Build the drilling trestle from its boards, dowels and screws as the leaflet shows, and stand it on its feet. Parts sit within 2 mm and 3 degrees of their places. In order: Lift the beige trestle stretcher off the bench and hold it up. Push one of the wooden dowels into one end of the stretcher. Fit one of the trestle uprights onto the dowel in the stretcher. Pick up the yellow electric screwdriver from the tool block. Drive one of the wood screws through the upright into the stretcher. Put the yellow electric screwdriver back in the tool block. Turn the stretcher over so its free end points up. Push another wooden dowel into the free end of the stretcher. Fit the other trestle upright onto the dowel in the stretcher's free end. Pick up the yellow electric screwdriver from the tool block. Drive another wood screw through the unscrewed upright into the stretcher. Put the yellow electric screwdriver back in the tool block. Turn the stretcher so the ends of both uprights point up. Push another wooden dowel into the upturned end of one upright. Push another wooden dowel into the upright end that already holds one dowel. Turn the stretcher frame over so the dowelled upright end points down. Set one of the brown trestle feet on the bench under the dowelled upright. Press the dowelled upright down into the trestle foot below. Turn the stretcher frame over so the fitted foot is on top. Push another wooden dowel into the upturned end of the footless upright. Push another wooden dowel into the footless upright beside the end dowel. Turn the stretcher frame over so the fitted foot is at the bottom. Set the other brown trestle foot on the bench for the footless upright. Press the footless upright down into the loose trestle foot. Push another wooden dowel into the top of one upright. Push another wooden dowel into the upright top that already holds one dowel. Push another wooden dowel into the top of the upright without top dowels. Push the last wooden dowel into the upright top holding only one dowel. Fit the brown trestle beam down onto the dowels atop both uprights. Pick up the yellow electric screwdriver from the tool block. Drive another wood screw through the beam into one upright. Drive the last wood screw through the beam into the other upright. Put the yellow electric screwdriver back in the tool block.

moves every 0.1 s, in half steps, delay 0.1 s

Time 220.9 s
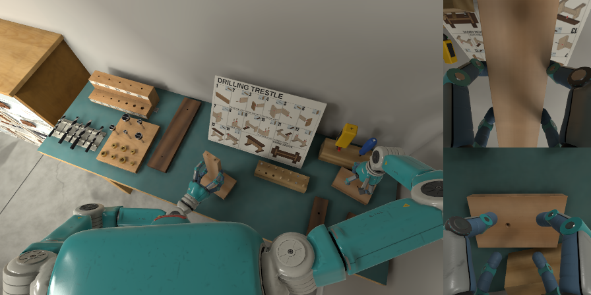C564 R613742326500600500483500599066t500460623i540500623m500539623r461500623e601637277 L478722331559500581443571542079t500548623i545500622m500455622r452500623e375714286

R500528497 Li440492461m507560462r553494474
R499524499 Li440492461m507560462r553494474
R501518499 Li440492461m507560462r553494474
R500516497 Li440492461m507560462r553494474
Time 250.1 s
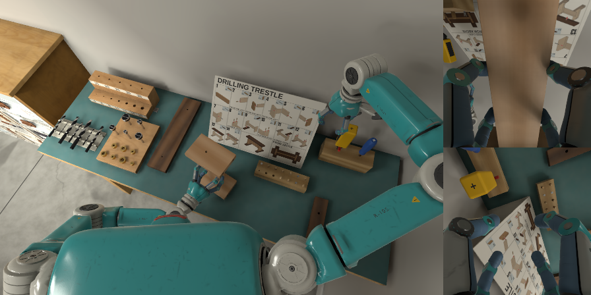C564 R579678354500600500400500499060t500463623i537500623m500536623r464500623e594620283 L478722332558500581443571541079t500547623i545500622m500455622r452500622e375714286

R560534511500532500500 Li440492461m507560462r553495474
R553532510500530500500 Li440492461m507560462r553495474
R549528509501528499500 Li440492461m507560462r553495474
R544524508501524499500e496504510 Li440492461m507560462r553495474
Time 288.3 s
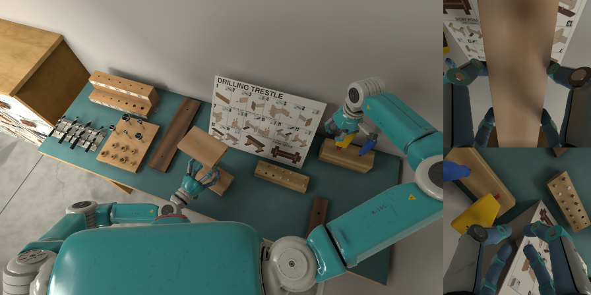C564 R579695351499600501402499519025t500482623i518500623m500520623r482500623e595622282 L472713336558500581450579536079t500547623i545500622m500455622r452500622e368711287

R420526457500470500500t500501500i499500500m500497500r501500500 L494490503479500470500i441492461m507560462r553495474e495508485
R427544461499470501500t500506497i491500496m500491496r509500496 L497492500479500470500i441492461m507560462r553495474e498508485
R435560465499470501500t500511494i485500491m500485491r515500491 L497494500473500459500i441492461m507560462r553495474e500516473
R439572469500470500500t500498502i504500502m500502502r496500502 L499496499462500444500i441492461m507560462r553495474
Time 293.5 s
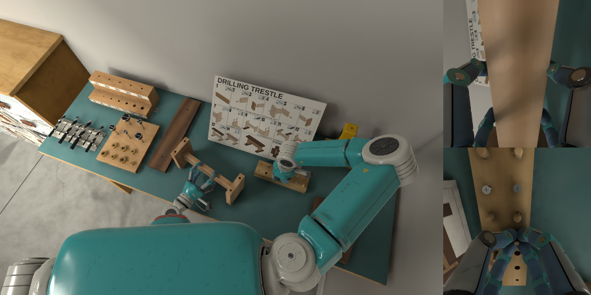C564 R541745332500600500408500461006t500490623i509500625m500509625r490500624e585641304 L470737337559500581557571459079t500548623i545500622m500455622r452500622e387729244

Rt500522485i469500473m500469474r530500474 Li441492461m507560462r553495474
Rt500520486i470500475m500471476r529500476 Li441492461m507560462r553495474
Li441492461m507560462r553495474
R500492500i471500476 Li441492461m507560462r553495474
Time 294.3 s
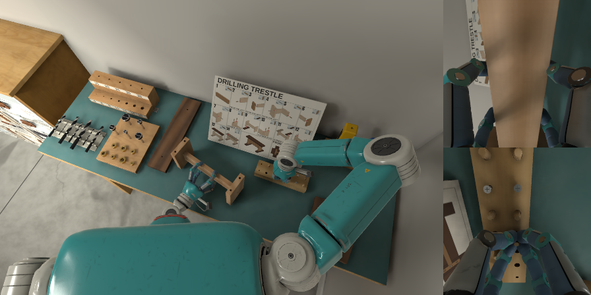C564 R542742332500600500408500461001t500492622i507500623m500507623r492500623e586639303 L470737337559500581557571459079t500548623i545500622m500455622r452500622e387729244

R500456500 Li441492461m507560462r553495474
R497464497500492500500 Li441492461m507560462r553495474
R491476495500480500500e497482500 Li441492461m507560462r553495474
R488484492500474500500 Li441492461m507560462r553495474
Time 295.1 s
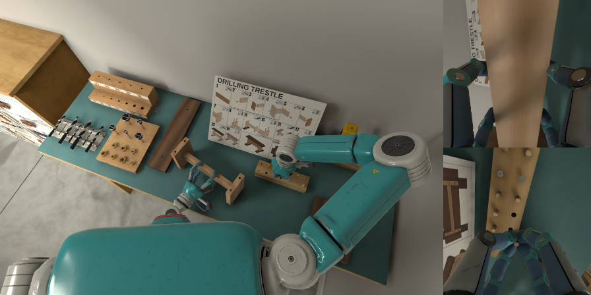C564 R539732331500600500420500440001t500492622i507500623m500507623r492500623e587633301 L471737337559500581557571459079t500548623i545500622m500455622r452500622e387728244

R484472494499462501500 Li441492461m507560462r553495474
R485472492500462500500 Li441492461m507560462r553495474
R485472492500462500500 Li441492461m507560462r553495474
R485472492500462500500e493482502 Li441492461m507560462r553495474
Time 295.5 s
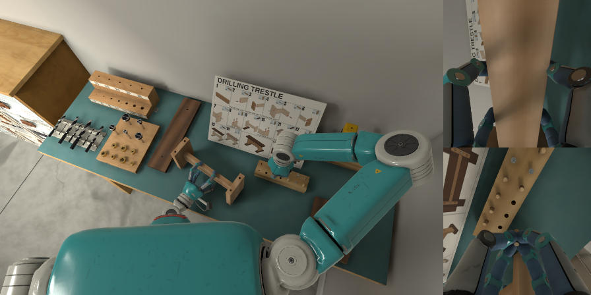C564 R535725330500600500443500418001t500492622i507500623m500507623r492500623e586630300 L471737337559500581557571459079t500548623i545500622m500455622r452500622e387728244

R484472494500462500500 Li441492461m507560462r553495474
R483474492500462500500 Li441492461m507560462r553495474
R484474491500462500500 Li441492461m507560462r553495474
R484474491500462500500 Li441492461m507560462r553495474
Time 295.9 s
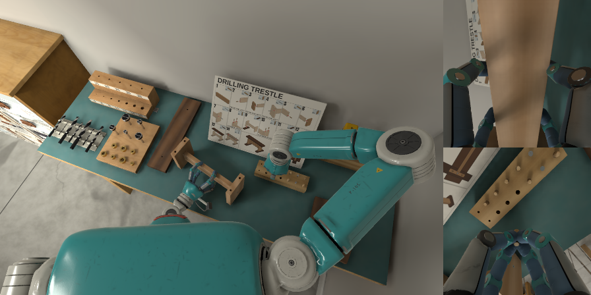C564 R531720328500600500470500405001t500492622i507500623m500507623r492500623e585626301 L470737337559500581557571459079t500548623i545500622m500455622r452500622e387729244

R481476491499462501500 Li441492461m507560462r553495474
R477480490499462501500 Li441492461m507560462r553495474
R477484490500462500500 Li441492461m507560462r553495474
R475488488500462500500e486490512 Li441492461m507560462r553495474
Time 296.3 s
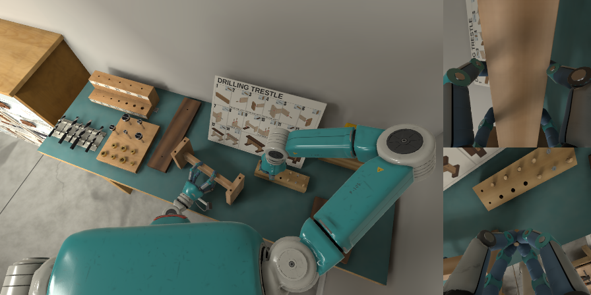C564 R528716327500600499495499400001t500492622i507500623m500507623r492500623e584625301 L471737337559500581557571459079t500548623i545500622m500455622r452500622e387729244

R474488487501462501500e482490514 Li441492461m507560462r553495474
R473488489501462501500 Li441492461m507560462r553495474
R473488489500462500500 Li441492461m507560462r553495474
R474490487500462500500 Li441492461m507560462r553495474
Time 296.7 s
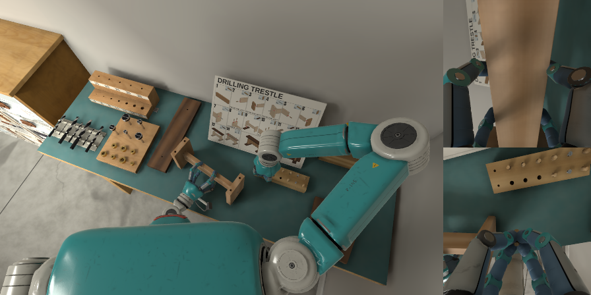C564 R521713325500600500528500404001t500492622i507500623m500507623r492500623e580623305 L470737337559500581557571459079t500548623i545500622m500455622r452500622e386728244

R474488487500462500500 Li441492461m507560462r553495474
R473488489500462500500 Li441492461m507560462r553495474
R473488489500462500500 Li441492461m507560462r553495474
R474488487500462500500 Li441492461m507560462r553495474
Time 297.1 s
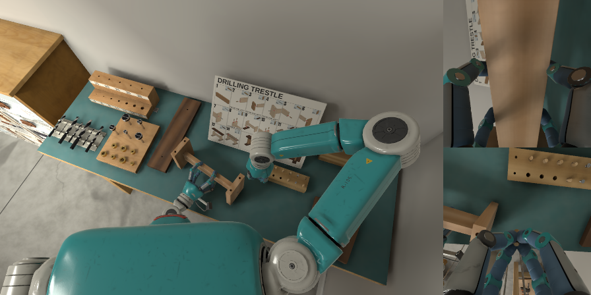C564 R515712322500600500555500416001t500492622i507500623m500507623r492500623e576622308 L471737337559500581557571459079t500548623i545500622m500455622r452500622e386728244

R474488487499462501500e478490512 Li441492461m507560462r553495474
R474490487499464501500 Li441492461m507560462r553495474
R474488487500464500500 Li441492461m507560462r553495474
R473488489500462500500 Li441492461m507560462r553495474
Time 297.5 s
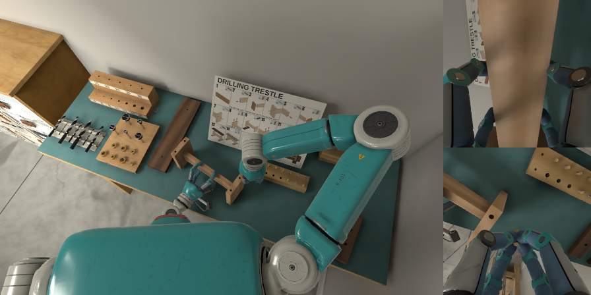C564 R510710320500600500574500433001t500492622i507500623m500507623r492500623e573621310 L471737337559500581557571459079t500548623i545500622m500455622r452500622e387729244

R473488489500460500500 Li441492461m507560462r553495474
R474488487500462500500i471499475m500472477r529499477 Li441492461m507560462r553495474
R474488487500462500500 Li441492461m507560462r553495474
R473488489501462501500 Li441492461m507560462r553495474
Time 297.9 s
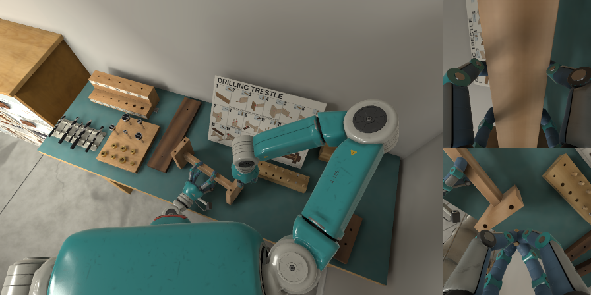C564 R503708317500600500592499460001t500492622i507500623m500507623r492500623e566620314 L470737337559500581557571459079t500548623i545500622m500455622r452500622e387729244

R473488489501462501500e474490511 Li441492461m507560462r553495474
R474490487500462500500 Li441492461m507560462r553495474
R474490487500462500500 Li441492461m507560462r553495474
R475490488499464501500 Li441492461m507560462r553495474
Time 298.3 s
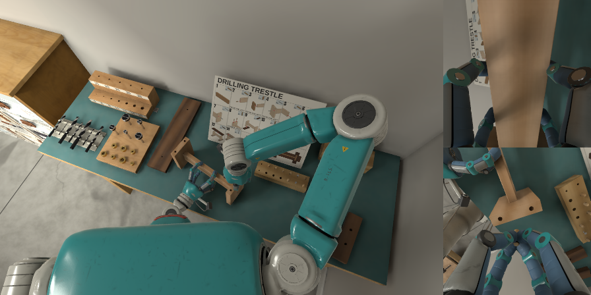C564 R497706315500600500599500489001t500492622i507500623m500507623r492500623e561618317 L470737337559500581557571459079t500548623i545500622m500455622r452500622e387729244

R477494490499466501500 Li441492461m507560462r553495474
R481504491500474500500 Li441492461m507560462r553495474
R485512492500482500500 Li441492461m507560462r553495474
R491514495500488500500 Li441492461m507560462r553495474
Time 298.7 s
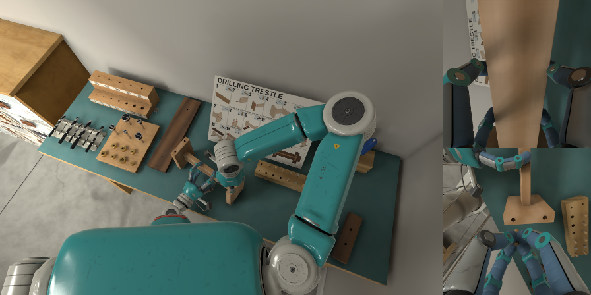C564 R493705313500600500600500510001t500492622i507500623m500507623r492500623e557619319 L471737337559500581557571459079t500548623i545500622m500455622r452500622e387729244

R497512497 Li441492461m507560462r553495474
R500508497 Li441492461m507560462r553495474
Ri471499475r529499476 Li441492461m507560462r553495474
Ri471499475r529499476 Li441492461m507560462r553495474
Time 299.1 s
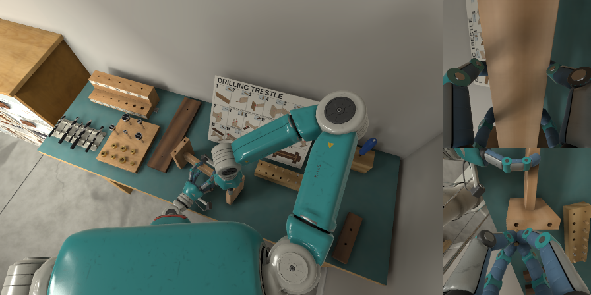C564 R492709313500600500599500515001t500492622i507500623m500507623r492500623e556621321 L470737337559500581557571459079t500548623i545500622m500455622r452500622e387729244

Ri471499475r529499476 Li441492461m507560462r553495474
Ri471499475m499472477r529499476 Li441492461m507560462r553495474
Ri471499475m499472477r529499476 L500498500i441492461m507560462r553495474
Ri471499475m499472477r529499476 L500502500i441492461m507560462r553495474
Rt500519487i471499475m499472477r529499476 L500506497i441492461m507560462r553495474
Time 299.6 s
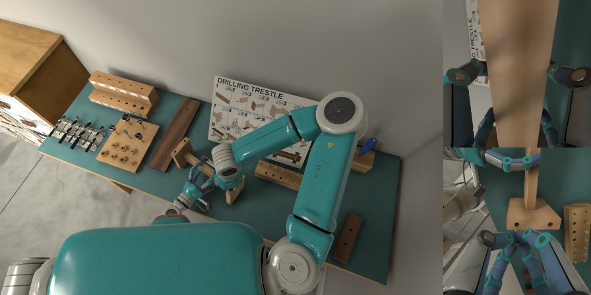C564 R492709313500600500599500515001t500492622i507500623m500507623r492500623e556621320 L471738337559500581557571459079t500548623i545500622m500455622r452500622e386729245

Ri471499475m499472477r529499476 L500506497t500460486i441492461m507560462r553495474
Ri471499475m499472477r529499476 L500510497i441492461m507560462r553495474
Ri471499475m499472477r529499476 L501494499i440492461m507560462r553495474
Ri471499475m499472477r529499476 Li440492461m507560462r553495474
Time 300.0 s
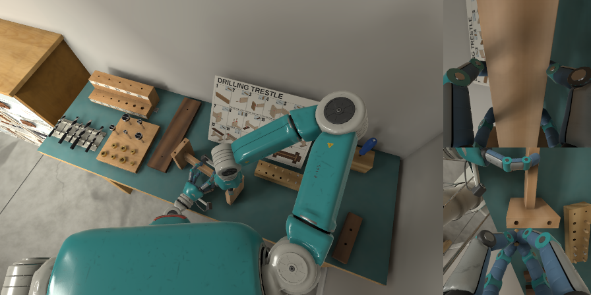C564 R492709313500600500599500515001t500492622i507500623m500507623r492500623e556621320 L470738337559499581558570458079t500547623i545500622m500455622r452500622e385729246

Ri471499475m499472478r529499477 Li441492461m507560462r553495474
Ri471499475m499472478r529499477 Li441492461m507560462r553495474
Ri471499475m499472477r529498476 Li441492461m507560462r553495474
Ri471498475m499472477r529498476 Li441492461m507560462r553495474
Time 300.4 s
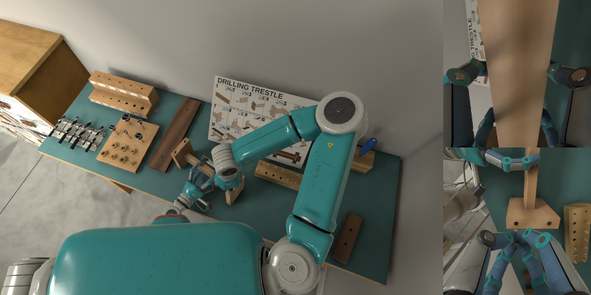C564 R492709313500600500599500515001t500492622i507500623m500507623r492500623e556621320 L470738337559500581557571458079t500548623i545500622m500455622r452500622e386729245

Ri471498475m499472477r529498476 Li441492461m507560462r553495474
R500502497i471498475m499472477r529498476 Li441492461m507560462r553495474
R500506497i471498475m499472478r529498477 Li441492461m507560462r553495474
R500508497i471498475m499472478r529498477 Li441492461m507560462r553495474
R501506499i471498475m499472477r529498476 Li441492461m507560462r553495474
R501506499i471498475m499472477r529498476 Li441492461m507560462r553495474
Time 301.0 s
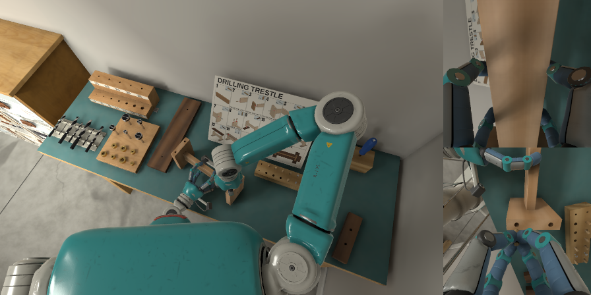C564 R492710313500600500599500515001t500492622i507500623m500507623r492500623e555622321 L470738337559500581557571458079t500548623i545500622m500455622r452500622e386729245

R501506496i471498475m499472477r529498476 Li441492461m507560462r553495474
R501506496i471498475m499472478r529498476 Li441492461m507560462r553495474
R500506497i471498475m499472478r529498476 Li441492461m507560462r553495474
R501508499i471498475m499472477r529498476 Li441492461m507560462r553495474
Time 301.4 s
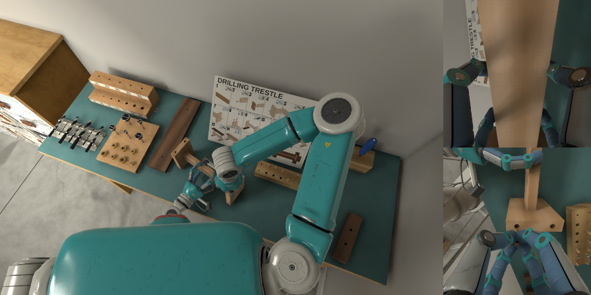C564 R492712312500600500599500515001t500492622i507500623m500507623r492500623e555623321 L470738337559500581557571458079t500548623i545500622m500455622r452500622e386729245

R501508499i471498475m499472477r529498476 Li441492461m507560462r553495474
R500508497i471498475m499472478r529498476 Li441492461m507560462r553495474
R500508497i471498475m499472478r529498476 Li441492461m507560462r553495474
R501508499i471498475m499472478r529498476 Li441492461m507560462r553495474
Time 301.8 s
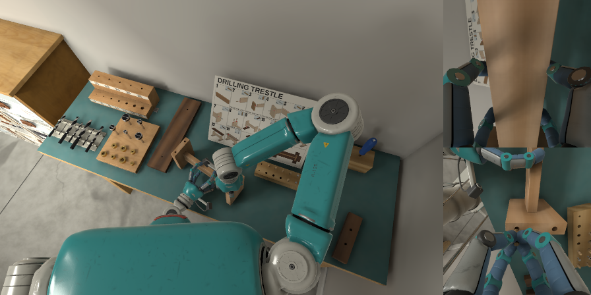C564 R492715312500600500599500515001t500492622i507500623m500507623r492500623e555626322 L470738337559500581557571458079t500548623i545500622m500455622r452500622e386729245

R501508499i471498475m499472478r529498476 Li441492461m507560462r553495474
R500510497i471498475m499472478r529498476 Li441492461m507560462r553495474
R500510497i471498475m499472478r529498477 Li441492462m507560462r553495474
R501512499i471498475m499472478r529498476 Li441492462m507560462r553495474
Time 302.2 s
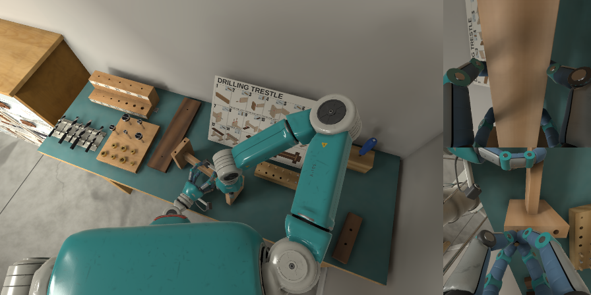C564 R492717312500600500599500515001t500492622i507500623m500507623r492500623e554627323 L470738337559500581557571459079t500548623i545500622m500455622r452500623e385729245

R501512499i471498476m499472478r529498476 Li441492462m507560462r553495474
R500496500i471498476m499472478r529498476 L500496500500500500500i441492462m507560462r553495474
Ri472498476m499472478r529498476 Li441492462m507560462r553495474
R500498500i471498476m499472478r529498476 Li441492462m507560462r553495474
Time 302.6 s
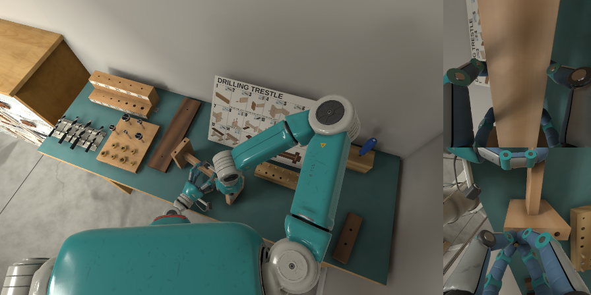C564 R492717312500600500599500515001t500492622i506500623m500507623r492500623e554627323 L470737337559499581557571459079t500548623i545500622m500455622r452500623e385729246

Ri471498476m499472478r529498476 Li441492462m507560462r553495474
Ri471498476m499472478r529498476 Li441492462m507560462r553495474
Ri471498476m499472478r529498476 Li441492462m507560462r553495474
Rt500516490i476498482m499477483r525498482 Li441492462m507560462r553495474
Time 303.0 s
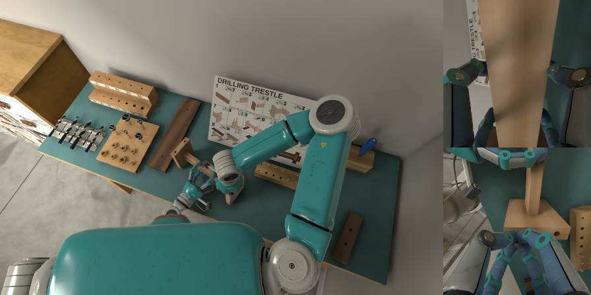C564 R492717312500600500599500515002t500492622i507500623m500507623r492500623e554628323 L470738337559499581557571459079t500548623i545500622m500455622r452500623e385729246

Rt500506496i490499494m499490494r510499494 Li441492462m507560462r553495474
R501500499t500499500i501500500m500501500r499500500 Li441492462m507560462r553495474
Rt500498500i502500500m500502500r498500500 Li441492462m507560462r553495474
R501498499t500497500i503500500m500503500r497500500 Li441492462m507560462r553495474
R501496499t500496500i503500500m500504500r496500500 Li441492462m507560462r553495474
R500492497t500488500i513500500m500513500r489500500 Li441492462m507560462r553495475
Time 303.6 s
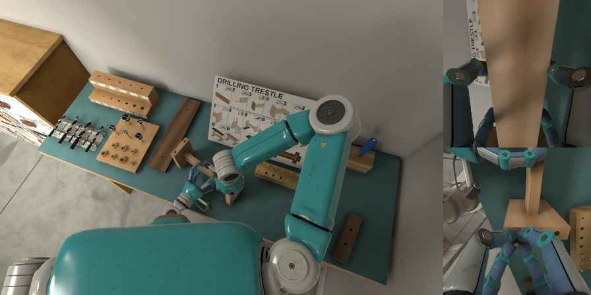C564 R492717312500600500599500515008t500489623i510500623m500510623r489500623e555627323 L470738337559499581557571459079t500548623i545500622m500455622r452500622e385729246

R497484497t500481500i520500500m500520500r481500500 Li441492462m507560462r553495475
R497476497t500480500i523500500m500522500r479500500 Li441492462m507560462r553495474
R496476496 Li441492462m507560462r553495474
R491478495t500493500m500510500 Li441492462m507560462r553495474
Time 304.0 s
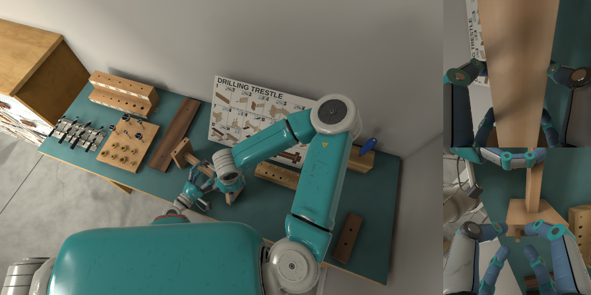C564 R492714312500600500599500515045t500470623i528500623m500528623r472500623e555625322 L470738337559499581557571459079t500548623i545500622m500455622r452500622e385729246

R483486495 Li441492462m507560462r553495475
R476492494 Li441492462m507560462r553495474
R473496494 Li441492462m507560462r553495474
R473498494 Li441492462m507560462r553495474
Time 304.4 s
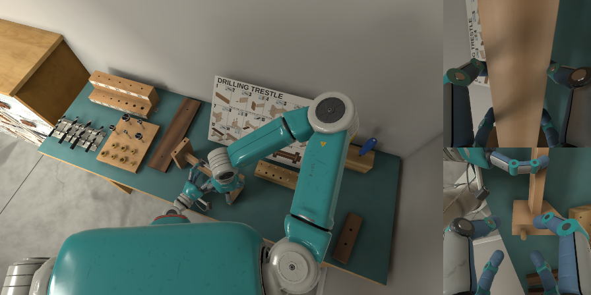C564 R489712311500600500599500515056t500466623i535500623m500535623r466500623e552624323 L470738337559499581557571459079t500548623i545500622m500455622r452500622e385729246

R478500494 Li441492462m507560462r553495474
R487500496 Li441492462m507560462r553495474
R493500499 Li441492462m507560462r553495474
Li441492462m507560462r553495474
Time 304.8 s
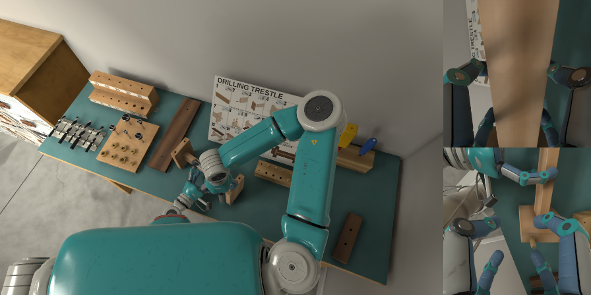C564 R484712311500600500599500515056t500466623i535500623m500535623r466500623e547625325 L470738337559499581557571459079t500548623i545500622m500455622r452500622e385729246

Li441492462m507560462r553495474
Li441492462m507560462r553495474
Li441492462m507560462r553495474
R500500497 Li441492462m507560462r553495474
R500504497 Li441492462m507560462r553495474
R500510497 Li441492462m507560462r553495474
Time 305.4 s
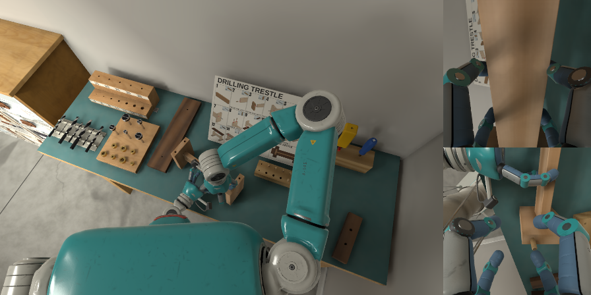C564 R483713311500600500599500515056t500466623i535500623m500535623r466500623e546626325 L470738337559499581557571459079t500548623i545500622m500455622r452500622e385729246

R501512499 Li441492462m507560462r553495474
R501514499 Lt500459486i441492462m507560462r553495474
R500516500 L501496499i441492462m507560462r553495474
R500520500m500502502e492512503 Li441492462m507560462r553495474
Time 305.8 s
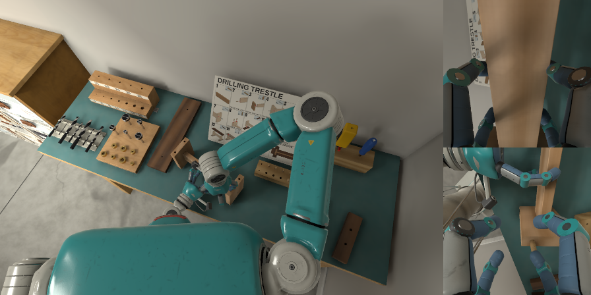C564 R484714310501600500599499515055t500466623i535500623m500534621r466500623e546627326 L470738337559499581557571459079t500548623i545500622m500455622r452500623e385729246

R500524500m500502503 Li441492462m507560462r553495474
R499526499m500503504 Li441492462m507560462r553495474
R500528500m500503505 Li441492462m507560462r553495474
R500530500m500503505 Li441492462m507560462r553495474
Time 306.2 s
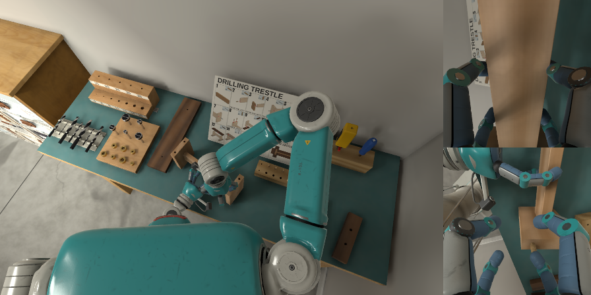C564 R484717310502600500599498515055t500466623i535500623m500534620r466500623e544628326 L470738337559499581557571459079t500548623i545500622m500455622r452500622e385729246

R500530500m500504506 Li441492462m507560462r553495474
R500528500 Li441492462m507560462r553495474
Rm500505507 Li441492462m507560462r553495474
Li441492462m507560462r553495475
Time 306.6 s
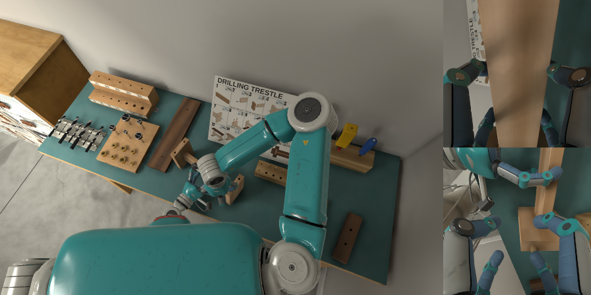C564 R484717311503600501599497515054t500466623i535500623m500533620r466500623e543628326 L470738337559499581557571459079t500548623i545500622m500455622r452500622e385729246

Rm500506508 Li441492462m507560462r553495475
Rm500507508 Li441492462m507560461r553495474
Rm500508508 Li441492462m507560462r553495474
Li441492462m507560462r553495474
R500530500 Li441492462m507560462r553495474
Li441492462m507560462r553495474
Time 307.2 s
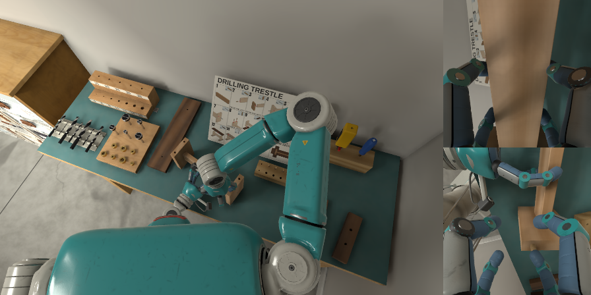C564 R483717310504600501599496515054t500466623i535500623m500533623r466500623e542628327 L470738337559499581557571459079t500548623i545500622m500455622r452500622e385729246

R503532500 Li441492462m507560462r553495474
R503534500m500508505 Li441492462m507560462r553495474
Li441492462m507560462r553495474
Rm500509505 Li441492462m507560462r553495474
Rm500510506 Li441492462m507560462r553495474
Li441492462m507560462r553495474
R500530500t500503500i497500500m500502505r503500500 Li441492462m507560462r553495474
R500514500t500511500i488500500m500490502r511500500 Li441492462m507560462r553495474
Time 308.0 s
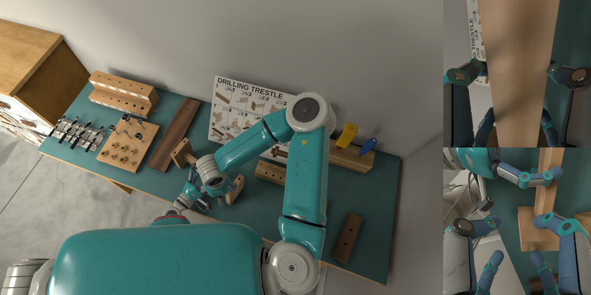C564 R483718310504600501599496515054t500466623i535500623m500533622r466500623e542628327 L470738337559499581557571460079t500548623i545500622m500455622r452500622e385729246

R500496500t500511500m500489501r512500500 Li441492462m507560462r553495474
R500488500t500511500i488500500m500488500r512500500 Li441492462m507560462r553495474
R499484499t500510500i489500500m500486499r511500500 Li441492462m507560462r553495474
R500476497t500510496i485500494m500485494r514500494 Li441492462m507560462r553495474
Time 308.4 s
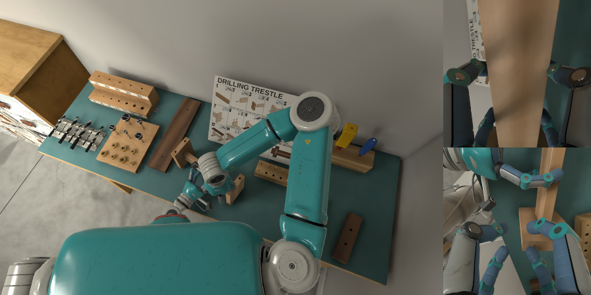C564 R484715311501600500599499515030t500479623i522500623m500522623r478500623e545627326 L471738337559499581557571459079t500548623i545500622m500455622r452500622e385729246

R503468500t500501500i497500500m500498500r502500500 Li441492462m507560462r553495474
R526468519500496500500t500507497i489500495m500489495r511500495 Li441492462m507560462r553495474
R553476537500494500500t500519489i474500482m500474482r526500482 Li441492462m507560462r553495474
R573486550500492500500t500500501i499500500m500499500r501500500e582488466 Li441492462m507560462r553495474
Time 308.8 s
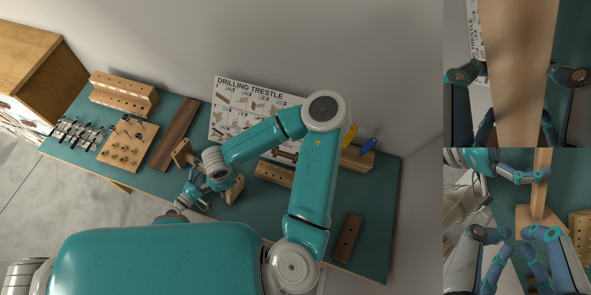C564 R489710315500600500598500517006t500489619i508500618m500509618r492500618e553623322 L470738337559499581557571459079t500548623i545500622m500455622r452500622e385729245

R585494558500490500500t500509495i485500491m500485492r514500492e583492459 Li441492462m507560462r553495474
R587496562500488500500t500491505i511500506m500510506r489500507e580498457 Li441492462m507560462r553495474
R587500562500488500500t500494504i510500505e572504457 Li441492462m507560462r553495474
R584508560500488500500e558510463 Li441492462m507560462r553495474
